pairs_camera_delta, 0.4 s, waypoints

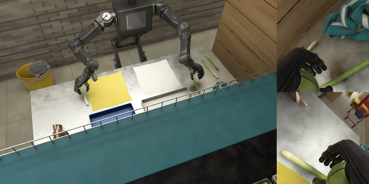R -381 -5 1641, 2 64 77, -91 33 -25, 36, tips 15 22 125, 21 72 125, 4 72 126, -12 72 122, -28 75 109. L 416 -102 1698, 3 64 77, -98 16 -10, 36, tips 15 -22 124, 21 -72 125, 4 -72 125, -12 -73 122, -27 -74 109. Base. Camera 2164, -2 -64 -77

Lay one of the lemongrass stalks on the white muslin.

R: position x=-6 y=+26 z=+28 grip=+1 thumb thumb_x=+0 thumb_y=+0 thumb_z=+0 index index_x=+0 index_y=+0 index_z=+0 middle middle_x=+0 middle_y=+0 middle_z=+0 ring ring_x=+0 ring_y=+0 ring_z=+0 little little_x=+0 little_y=+0 little_z=+0 | L: position x=+1 y=+23 z=+29 rotation rx=+0.5 ry=+0.1 rz=+0.5 grip=-1 thumb thumb_x=+0 thumb_y=+0 thumb_z=+0 index index_x=+0 index_y=-1 index_z=+0 middle middle_x=+0 middle_y=+0 middle_z=+0 ring ring_x=+0 ring_y=+0 ring_z=+0 little little_x=+0 little_y=+0 little_z=+0 | base forward=+0 left=+0 turn_left=+0.0
